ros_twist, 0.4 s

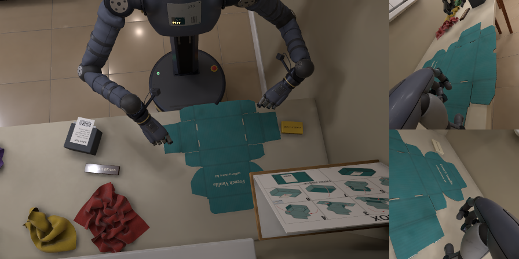R 525 -135 119, 6 5 -100, 77 63 8, 32, tips 16 14 110, 16 77 108, 6 44 74, -10 40 66, -21 39 60. L 408 320 83, 10 -14 -98, -55 81 -18, 31, tips 16 -14 110, 16 -78 108, 6 -44 74, -10 -40 66, -21 -39 59. Base. Camera 801 -30 1279, -24 2 -97, 10 100 0

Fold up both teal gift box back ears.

right_twist: {linear: {x: 0.097, y: 0.098, z: -0.108}, angular: {x: 0.00, y: 0.00, z: 0.47}}
right_gripper: {position: 0.027}
right_thumb: {thumb_x: 0.001, thumb_y: 0.014, thumb_z: -0.008}
right_index: {index_x: 0.004, index_y: -0.014, index_z: -0.004}
right_middle: {middle_x: 0.000, middle_y: 0.000, middle_z: -0.003}
right_ring: {ring_x: 0.000, ring_y: -0.001, ring_z: -0.002}
right_little: {little_x: 0.001, little_y: 0.000, little_z: -0.003}
left_twist: {linear: {x: 0.204, y: -0.031, z: -0.072}, angular: {x: 0.10, y: 0.07, z: -0.14}}
left_gripper: {position: 0.025}
left_thumb: {thumb_x: 0.001, thumb_y: -0.016, thumb_z: -0.006}
left_index: {index_x: 0.001, index_y: 0.014, index_z: -0.004}
left_middle: {middle_x: 0.000, middle_y: 0.000, middle_z: -0.003}
left_ring: {ring_x: 0.000, ring_y: 0.000, ring_z: 0.000}
left_little: {little_x: -0.001, little_y: -0.003, little_z: 0.000}
cmd_vel: {linear: {x: 0.000, y: 0.000}, angular: {z: 0.000}}
